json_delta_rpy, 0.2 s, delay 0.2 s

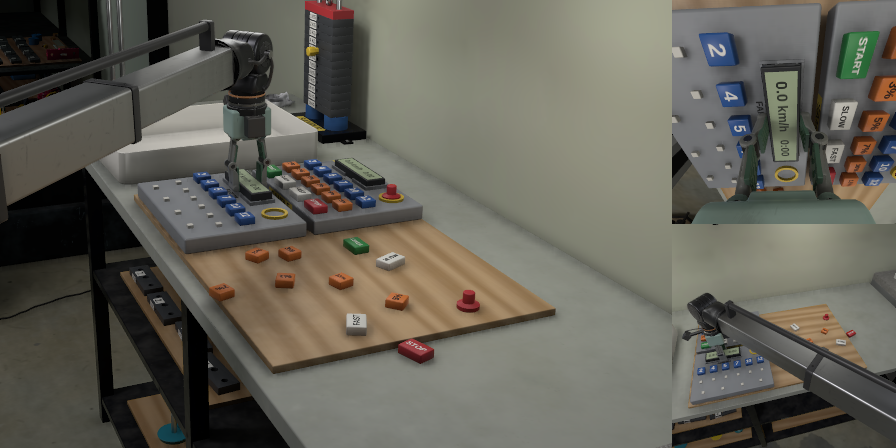R 801 627 61, 1 0 -100, 100 -4 1, 38. Base. Camera 169 -889 618, 44 82 -36, 89 -46 3

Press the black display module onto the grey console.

{"arm": {"position": {"x": -0.7, "y": 0.6, "z": 6.7}, "grip": 0.00}}
